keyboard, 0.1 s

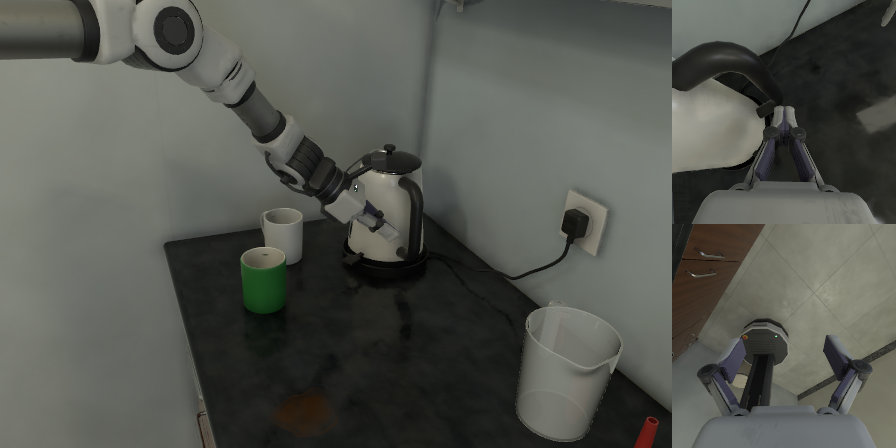R -126 350 -223, 0 100 0, -39 0 -92, 96. L 110 464 914, 75 65 11, -5 22 -97, 0. Camera 594, 1 44 90, 100 -3 0

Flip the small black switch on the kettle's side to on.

L> a5 f2 i3 e3 j2
